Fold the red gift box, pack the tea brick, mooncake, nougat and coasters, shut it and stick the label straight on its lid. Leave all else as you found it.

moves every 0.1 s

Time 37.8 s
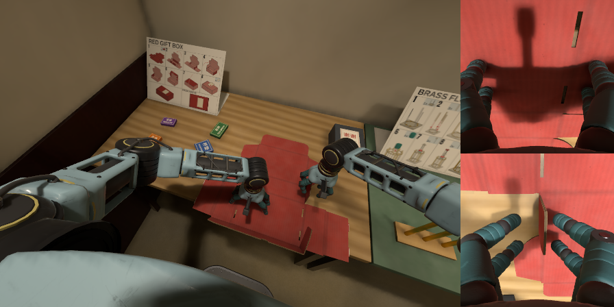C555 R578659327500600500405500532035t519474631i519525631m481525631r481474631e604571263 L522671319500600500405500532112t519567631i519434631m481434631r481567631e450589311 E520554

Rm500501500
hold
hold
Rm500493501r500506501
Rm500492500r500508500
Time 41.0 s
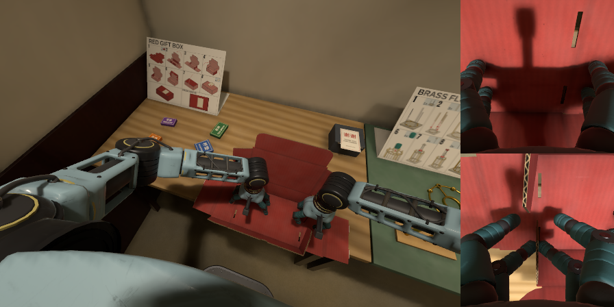C555 R567660300500600500406500533037t519474631i519526631m481507629r481493630e615570251 L522671319500600500405500533112t518566631i519434631m481434631r481566631e451589311 E520554

Li500504502
R499504497
Lm500509504
Lt500496502
hold
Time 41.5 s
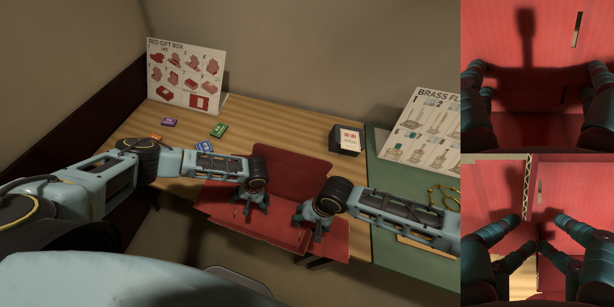C555 R567661298500600500406500533037t519474631i519526631m481507629r481493630e615571251 L522671319500600500405500532112t518566631i519434631m481434631r481566631e451589311 E520554

Rt500508500i500492500m500494497r500506497
Rt500512500m500491496r500510496 Lm500509503r500494503
Rt500513500i500492500m500489495r500512495
Rt500513499i500491499m500488494r500512494
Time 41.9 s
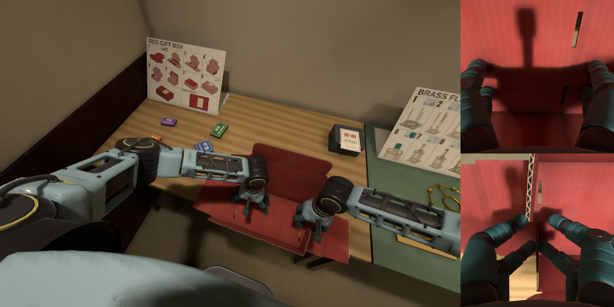C555 R567661298500600500406500533018t519485631i519519631m481507629r481493630e615571251 L522671319500600500405500532112t518566631i519434631m481434631r481566631e450589311 E520554

Rt500512498i500491499 Lr500493503
Ri500491499r500512494 Lt501495501
Ri500491498
hold
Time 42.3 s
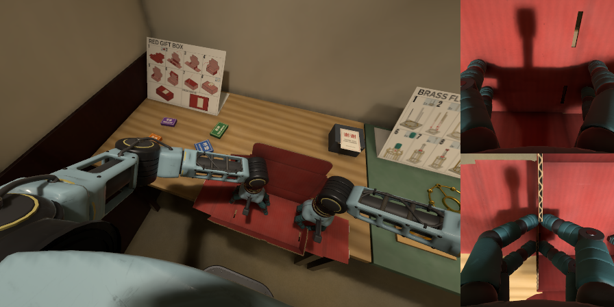C555 R567661298500600500406500533000t519494630i519511630m481507629r481493629e615571251 L522671319500600500405500533112t519566631i519434631m481434631r481566631e450589311 E520554

Ri500490497m500495498r500505498 Lm500509502
Rt500504499i500490497m500492497r500508497 Lr500493502
Rt500506499m500489496r500511495 Lt500496502
Rt500508497m500489495r500512494 Li500504501
